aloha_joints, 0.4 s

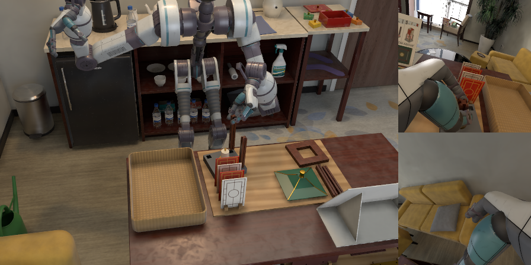R joints 9 59 85 129 71 -108 100, 394 -653 1257, 75 33 -58, 18 -94 -29, 119, tips 21 -14 152, 30 130 154, 6 130 155. L joints 57 15 -17 127 27 -89 69, 704 20 1010, 20 -70 -69, -96 -28 1, 5, tips 22 -41 152, 24 -76 154, 9 -56 79. Torso joints 403. Base. Camera 2075 -375 2015, -78 14 -61, 17 99 1
[0.996, 0.267, -0.304, 2.224, 0.466, -1.548, 1.202, 0.04, 0.022, -0.041, 0.152, 0.024, -0.076, 0.154, 0.009, -0.056, 0.079, 0.149, 1.033, 1.487, 2.248, 1.246, -1.890, 1.739, 1.00, 0.021, -0.014, 0.152, 0.030, 0.130, 0.154, 0.006, 0.130, 0.155, 0.403, 0.000, 0.000, 0.000]

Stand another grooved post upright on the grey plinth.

[0.968, 0.267, -0.294, 2.224, 0.470, -1.508, 1.193, 0.00, 0.023, -0.050, 0.150, 0.026, -0.067, 0.151, 0.009, -0.056, 0.079, 0.149, 1.033, 1.487, 2.248, 1.246, -1.890, 1.739, 1.00, 0.021, -0.014, 0.152, 0.030, 0.130, 0.154, 0.006, 0.130, 0.155, 0.403, 0.000, 0.000, 0.000]
